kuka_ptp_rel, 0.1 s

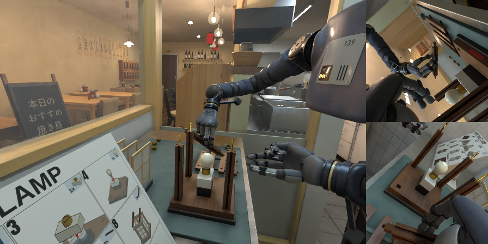R joints 30 64 -50 117 87 -51 -41, 409 -189 118, 4 7 -100, 24 97 8, 15, tips 15 30 124, 24 60 125, 7 60 126, -10 43 56, -22 42 51. L joints 46 62 -121 136 -85 -50 24, 328 92 173, 98 -20 -4, 20 98 7, 36, tips 15 -22 125, 24 -72 126, 6 -72 125, -10 -40 66, -21 -39 60. Torso joints 764. Base. Camera 482 520 380, 4 -97 -24, -100 -5 2

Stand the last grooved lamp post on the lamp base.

R: PTP_REL {A1 1.21, A2 -0.21, A3 -1.53, A4 0.04, A5 1.65, A6 0.06, A7 -4.32}
R: GRIP(0.0)
L: GRIP(35.6)
